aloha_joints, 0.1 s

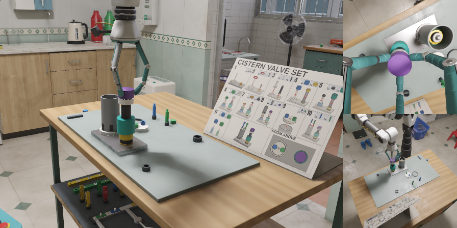R joints 61 115 -62 112 -79 84 163, 278 -533 993, 0 0 -100, 95 30 0, 41, tips 0 -26 198, 22 14 199, -24 14 199. Torso joints 347. Base. Camera -410 -1215 1240, 76 57 -31, 61 -80 3
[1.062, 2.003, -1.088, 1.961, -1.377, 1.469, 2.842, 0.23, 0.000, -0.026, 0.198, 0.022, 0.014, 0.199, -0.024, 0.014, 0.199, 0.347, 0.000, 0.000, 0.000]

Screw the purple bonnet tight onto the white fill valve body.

[1.066, 2.003, -1.089, 1.960, -1.377, 1.473, 2.763, 0.16, 0.000, -0.027, 0.198, 0.022, 0.014, 0.200, -0.024, 0.014, 0.200, 0.347, 0.000, 0.000, 0.000]
